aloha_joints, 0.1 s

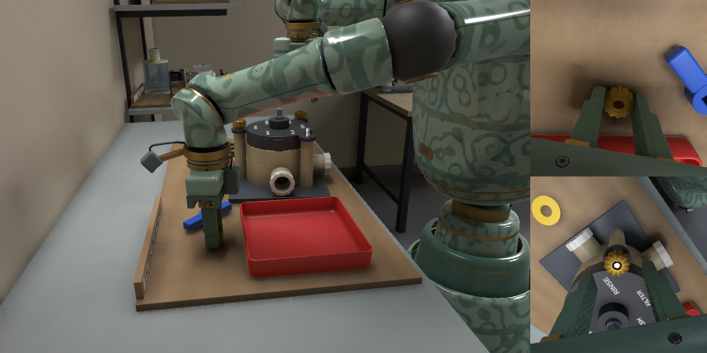R joints 103 23 -83 110 -127 120 164, 432 -54 187, -1 0 -100, -89 46 0, 45. L joints 100 26 -111 57 126 -84 41, 634 246 30, -1 -1 -100, -20 -98 1, 27. Torso joints 251. Base. Camera 622 858 372, -11 -92 -37, -99 12 -2
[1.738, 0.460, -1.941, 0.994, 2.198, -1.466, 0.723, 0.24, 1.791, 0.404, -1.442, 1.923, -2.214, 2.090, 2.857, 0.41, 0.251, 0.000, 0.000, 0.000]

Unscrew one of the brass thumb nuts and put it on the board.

[1.727, 0.459, -1.939, 0.989, 2.190, -1.456, 0.713, 0.00, 1.790, 0.403, -1.443, 1.919, -2.214, 2.089, 2.854, 0.41, 0.251, 0.000, 0.000, 0.000]
